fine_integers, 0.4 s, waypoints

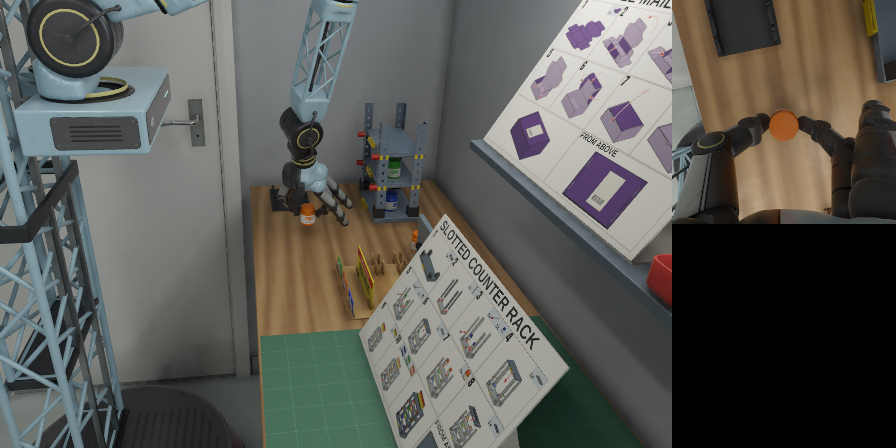R 493 264 866, 10 36 -93, 97 -25 1, 34, tips 0 -30 175, 30 108 170, 0 27 178, -30 100 174. Base. Camera 349 -1068 1509, 15 88 -45, 99 -15 3
49329,26417,86615,-22786,-17628,-4451,3398,0,-3015,17546,3034,10783,17044,0,2713,17760,-3034,10032,17407,0,0,0

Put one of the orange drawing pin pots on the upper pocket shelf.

51815,31887,96830,-22583,-17850,-4419,1935,0,-1743,17180,3034,10857,17013,0,700,17112,-3034,9565,17565,19,4,0
